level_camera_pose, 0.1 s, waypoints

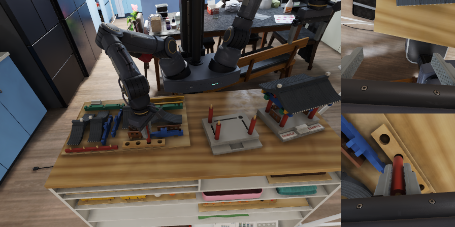R -139 571 509, -1 100 0, -47 0 -88, 17. L 536 363 809, 0 100 0, -99 0 -14, 110. Base. Camera 650, -5 68 73, 100 8 0
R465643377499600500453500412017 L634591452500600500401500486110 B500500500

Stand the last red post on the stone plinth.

R474634379500600500453500412000 B500501501
